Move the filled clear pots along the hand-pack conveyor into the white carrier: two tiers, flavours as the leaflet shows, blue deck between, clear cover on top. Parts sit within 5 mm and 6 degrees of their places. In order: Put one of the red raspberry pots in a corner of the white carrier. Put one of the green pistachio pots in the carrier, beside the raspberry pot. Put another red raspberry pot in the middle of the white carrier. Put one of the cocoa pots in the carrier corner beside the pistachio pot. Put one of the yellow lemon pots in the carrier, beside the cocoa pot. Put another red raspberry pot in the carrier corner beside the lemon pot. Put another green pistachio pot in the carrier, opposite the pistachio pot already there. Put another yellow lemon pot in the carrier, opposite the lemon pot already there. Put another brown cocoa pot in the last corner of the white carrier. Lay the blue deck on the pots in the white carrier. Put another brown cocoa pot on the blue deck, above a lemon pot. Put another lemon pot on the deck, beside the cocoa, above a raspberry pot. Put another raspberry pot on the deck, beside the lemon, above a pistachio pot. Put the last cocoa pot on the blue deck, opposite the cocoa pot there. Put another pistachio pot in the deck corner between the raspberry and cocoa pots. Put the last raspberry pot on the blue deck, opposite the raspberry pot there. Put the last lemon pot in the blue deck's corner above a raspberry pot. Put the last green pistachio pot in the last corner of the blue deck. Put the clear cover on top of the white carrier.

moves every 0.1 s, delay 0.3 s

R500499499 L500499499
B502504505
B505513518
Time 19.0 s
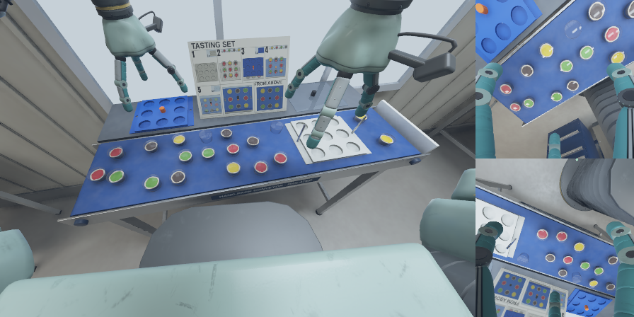C555 R542549313500600500400500495142t500418647i571541647m429541647e607514305 L446558351500600500600500505142t500582647i571459647m429459647e397515303

B510525534
L492501500 B514536550
B517545561
B519550568
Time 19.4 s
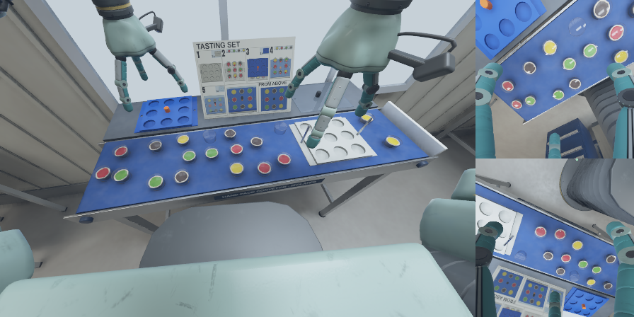C555 R541549313499600500400499495142t500418647i571541647m429541647e603514306 L445558352499600500600501505142t500582647i571459647m429459647e394515304

B519551569
R503498495 B517547565
B515540555
B512530542
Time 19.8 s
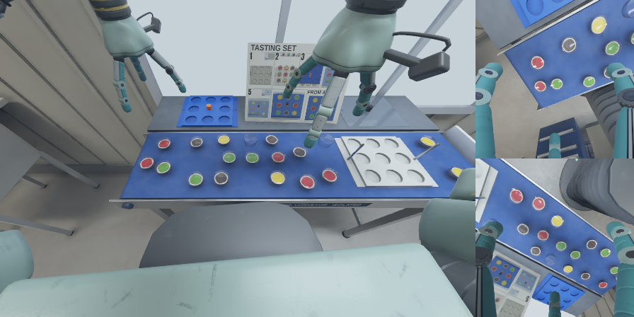C555 R542549313500600499400500495142t500418647i571541647m429541647e607514304 L446559351501600499600499506142t500582647i571459647m429459647e397515302

B507518526
hold
hold
hold
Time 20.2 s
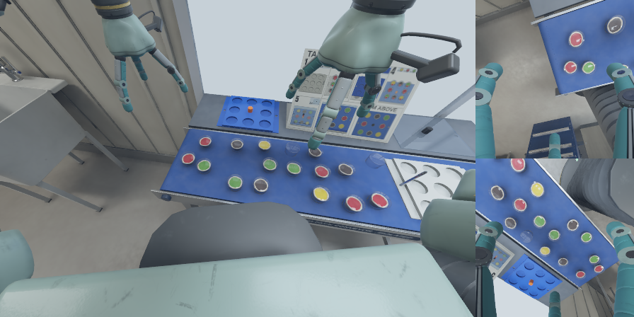C555 R543548312500600500400500495142t500418647i571541647m429541647e611514303 L447559351501600500600499505142t500582647i571459647m429459647e400515303

hold
hold
hold
hold
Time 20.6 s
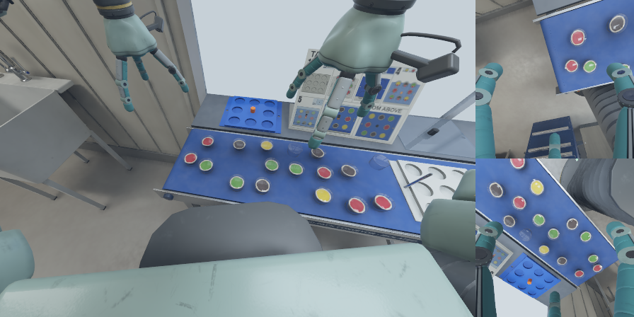C555 R542549313499600500400499495142t500418647i571541647m429541647e606514305 L446558351500600500600500505142t500582647i571459647m429459647e396515303

hold
hold
hold
hold
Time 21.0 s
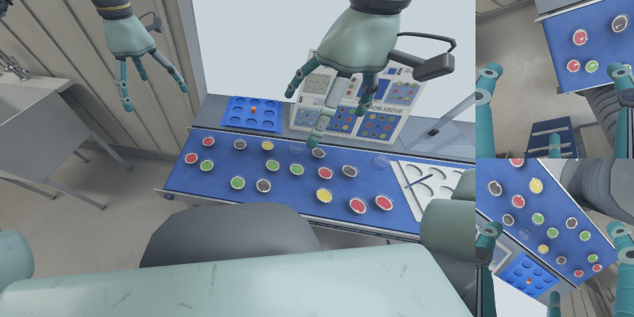C555 R542549313500600500400500495142t500418647i571541647m429541647e607514305 L446559351500600500600500505142t500582647i571459647m429459647e397515303

hold
hold
R496501500t500507500i494497500m506497500 L494499498
R491505501t500512500i490494500m510494500 L488499498500499500500
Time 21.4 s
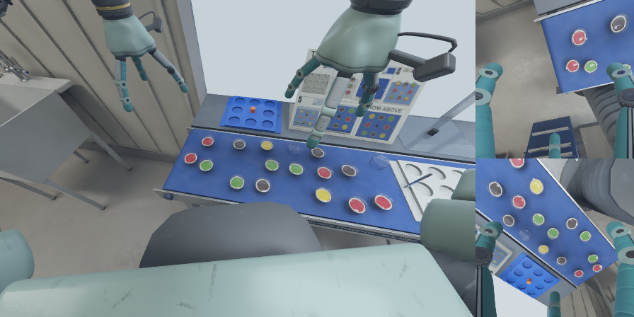C555 R542549313500600500400500495142t500418647i571541647m429541647e607514305 L446558352500600500600500505142t500582647i571459647m429459647e397515303

R482511503500499500500t500511500i490494500m510494500 L476499497500497500500
R473518506500497500500t500509499i491495499m509495499 L464499497500495500500
R462526509500494500500t500506500i491495500m509495500 L448498497501491500500
R453532512501491500500t500505500i490495500m510495500 L437498496501488500500
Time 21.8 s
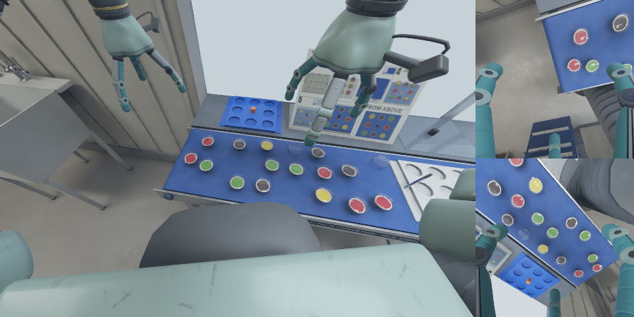C555 R540550313500600500400500495126t500429647i562536647m438536647e605515307 L443558351500600500600500506142t500582647i571459647m429459647e395515302

R447536513501488500500t500506500i490494500m510494500 L429499496500485500500
R444538514501486500500t500507500i490494500m510494500 L426499495500484500500
R443539514500486500500t500508500i490494500m510494500 L426499495500484500500
R444540515500486500500t500508500i496498500m504498500 L426499495500484500500
